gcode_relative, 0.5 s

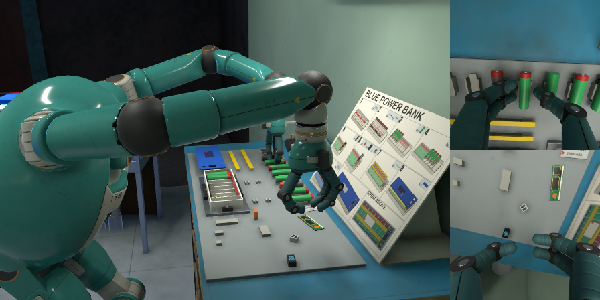R 615 -293 100, 2 -2 -100, 87 49 1, 22, tips 0 -21 130, 12 19 131, -12 19 131. L 570 187 30, 0 0 -100, 19 -98 0, 26, tips 0 22 146, 12 -21 147, -12 -21 147. Base. Camera 512 -1047 481, -7 94 -32, 100 7 -2

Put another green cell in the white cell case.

T2 G91 G1 X0.0 Y0.0 Z0.0 A0.0 B0.0 C0.0 S11.6
T2 M100 (thumb) 0.0 -8.3 0.0
T2 M100 (index) 0.0 8.0 0.1
T2 M100 (middle) 0.0 8.0 0.1
